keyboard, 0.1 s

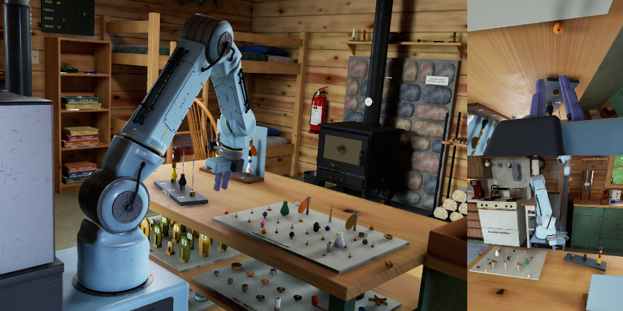R -9 358 1386, -16 98 13, -65 -1 -76, 21. Base. Camera 432, 1 19 98, 100 -6 0

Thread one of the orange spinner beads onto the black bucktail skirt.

> d5 f8 s12 k2 e2 l2
